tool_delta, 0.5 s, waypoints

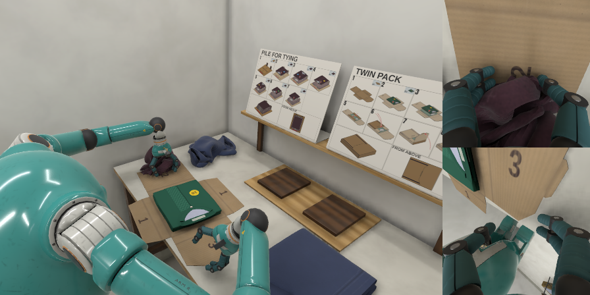R -60 702 637, -61 75 25, 55 63 -55, 69, tips 0 -44 144, 12 43 145, -12 42 146. L -273 737 1165, 7 100 -5, -86 3 -51, 71, tips 0 44 145, 12 -44 147, -12 -44 147. Base. Camera 757, 0 47 89, 100 1 0

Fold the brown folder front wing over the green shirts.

R506506509500500500499t500500500i500500500m500500500 L500500504500500500501t500501500i500500500m500499500 B500500500
